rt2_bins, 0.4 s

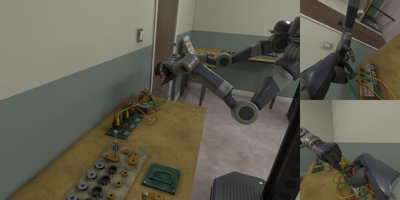R 657 78 1007, -27 76 -58, 63 60 49, 8, tips 15 30 125, 15 63 125, 7 43 73, -10 41 64, -22 40 57. L 630 133 1007, 54 -15 -83, -27 90 -34, 0, tips 15 -39 125, 16 -57 126, 7 -44 67, -10 -42 59, -22 -40 54. Base. Camera 384 1116 1333, 29 -87 -40, -94 -34 6

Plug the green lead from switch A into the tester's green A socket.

0 142 98 120 95 81 132 236 128 128 128 128 128 128 128 128 129 128 128 130 129 127 129 150 105 125 126 163 164 255 128 128 128 128 128 128 128 128 129 128 128 128 128 128 128 128 128 128
